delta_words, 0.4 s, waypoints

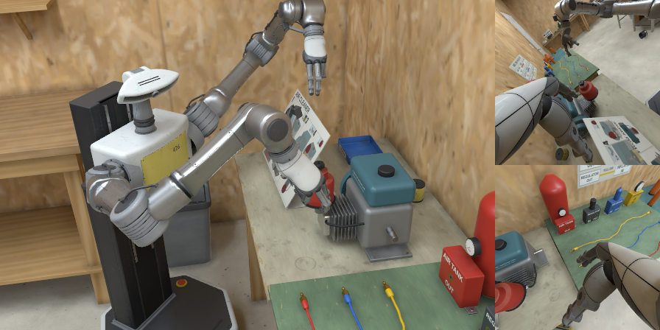R 103 694 1073, -2 81 58, 70 43 -58, 104, tips 9 -10 133, 26 112 135, 7 113 135, -11 43 72. L 171 629 1588, 0 100 0, -5 0 100, 104, tips 9 10 133, 26 -112 135, 6 -113 135, -11 -44 71. Base. Camera 1045, -3 50 87, 100 5 0

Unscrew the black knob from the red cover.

R right 45 up 33 away 139 tipnear 15 cw 3 tipleft 6t500500500r501499500 L away 1 tipaway 0t500500500r500500500 B500500500
